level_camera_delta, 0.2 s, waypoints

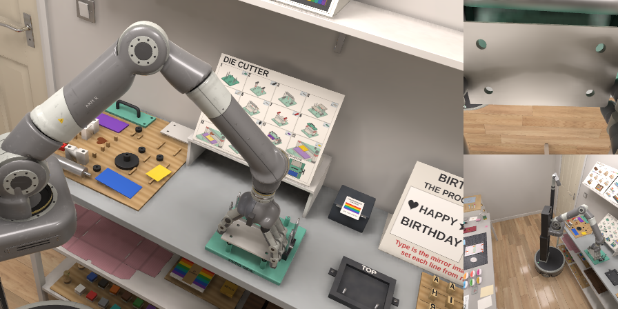R 189 925 825, 0 100 0, 90 0 -44, 151, tips 0 -89 176, 30 85 179, 0 85 179, -30 84 179. Camera 1011, 9 60 79, 99 -15 0

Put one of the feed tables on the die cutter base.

R499506500500500499485t500521505i500488503m500489503r500489503
